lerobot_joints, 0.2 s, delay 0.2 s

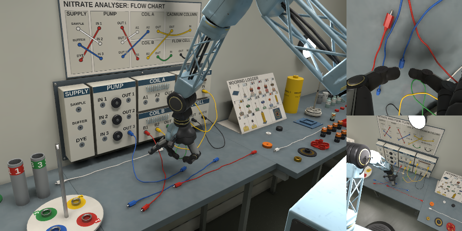R joints -5 45 -5 109 -13 22 -4, 717 -31 62, 10 -14 -98, 95 31 5, 16, tips 0 -21 158, 30 125 157, 0 19 160, -30 124 157. Torso joints 521. Base. Camera 13 701 652, 67 -65 -37, -68 -73 3
{"j1.pos": -4.7, "j2.pos": 44.7, "j3.pos": -4.9, "j4.pos": 108.6, "j5.pos": -13.5, "j6.pos": 21.7, "j7.pos": -4.1, "grip.pos": 11, "thumb_x.pos": 0.0, "thumb_y.pos": -20.6, "thumb_z.pos": 157.7, "index_x.pos": 30.3, "index_y.pos": 124.6, "index_z.pos": 156.9, "middle_x.pos": 0.0, "middle_y.pos": 19.0, "middle_z.pos": 160.1, "ring_x.pos": -30.3, "ring_y.pos": 124.2, "ring_z.pos": 156.9, "t1.pos": 521.3, "forward.pos": 0.0, "left.pos": 0.0, "turn_left.pos": 0.0}

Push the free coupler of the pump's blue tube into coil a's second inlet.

{"j1.pos": -4.8, "j2.pos": 45.5, "j3.pos": -5.0, "j4.pos": 108.4, "j5.pos": -13.5, "j6.pos": 21.0, "j7.pos": -4.0, "grip.pos": 11, "thumb_x.pos": 0.0, "thumb_y.pos": -20.5, "thumb_z.pos": 157.7, "index_x.pos": 30.3, "index_y.pos": 124.3, "index_z.pos": 157.2, "middle_x.pos": 0.0, "middle_y.pos": 18.9, "middle_z.pos": 160.2, "ring_x.pos": -30.3, "ring_y.pos": 124.5, "ring_z.pos": 156.4, "t1.pos": 521.3, "forward.pos": 0.0, "left.pos": 0.0, "turn_left.pos": 0.0}
